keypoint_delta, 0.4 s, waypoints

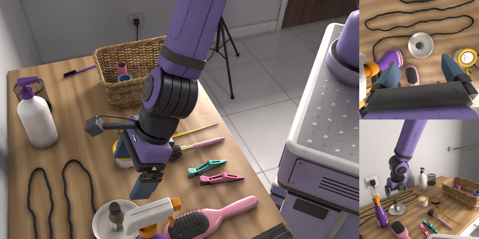R -89 545 407, -40 90 -17, -39 0 92, 94. Camera 723, 0 70 71, 100 0 0

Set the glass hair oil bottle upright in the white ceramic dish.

R503490501500500501500500501
